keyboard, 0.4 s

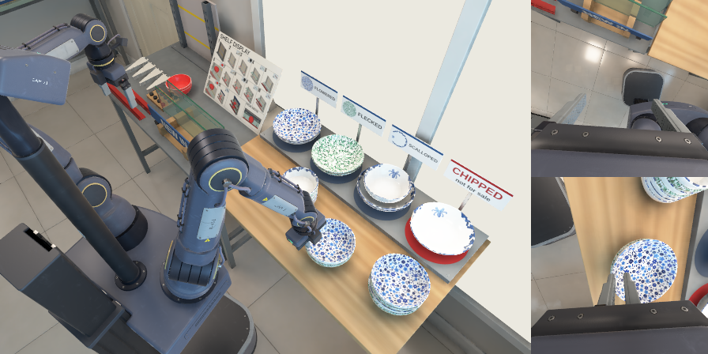R 80 961 531, 15 98 14, 74 -20 64, 13. L -491 701 906, 0 100 0, 83 0 -56, 110. Base. Camera 1084, -4 78 63, 100 5 0

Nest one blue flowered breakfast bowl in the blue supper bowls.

R> a36 f2 s28
